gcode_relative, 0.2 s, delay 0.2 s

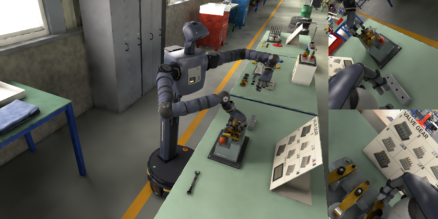R 563 -87 1030, 0 0 -100, 76 65 0, 28, tips 13 23 125, 24 67 125, 6 66 125, -10 40 66, -22 39 59. L 420 370 1088, 0 0 -100, -21 98 0, 23, tips 15 -27 124, 24 -66 125, 6 -66 125, -9 -40 66, -21 -39 59. Base. Camera 1141 -1125 1823, -65 55 -53, 63 78 3

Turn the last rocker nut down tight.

T1 G91 G1 X3.6 Y6.0 Z-0.1 A0.0 B0.0 C0.0 S24.9
T1 M100 (thumb) 1.4 3.0 0.3
T2 G91 G1 X0.0 Y0.0 Z0.0 A0.0 B0.0 C0.0 S23.3
